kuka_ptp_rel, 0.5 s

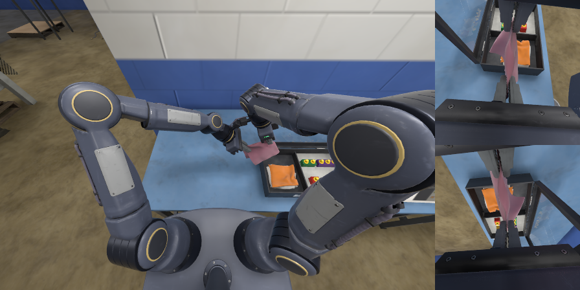R joints -58 26 -44 105 -29 73 -62, 403 -211 274, 0 -46 -89, 100 -1 0, 3. L joints -7 42 30 106 7 24 -68, 402 -133 215, 0 -71 -70, -100 1 0, 4. Torso joints 590. Base. Head 0 54. Camera 45 0 743, 58 0 -81, 0 -100 0

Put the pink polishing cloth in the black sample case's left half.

R: PTP_REL {A1 11.03, A2 -10.57, A3 -0.94, A4 2.82, A5 4.68, A6 -8.96, A7 -14.30}
R: GRIP(0.0)
L: PTP_REL {A1 -24.52, A2 1.50, A3 -17.06, A4 -12.25, A5 -9.57, A6 12.23, A7 19.58}
L: GRIP(6.5)
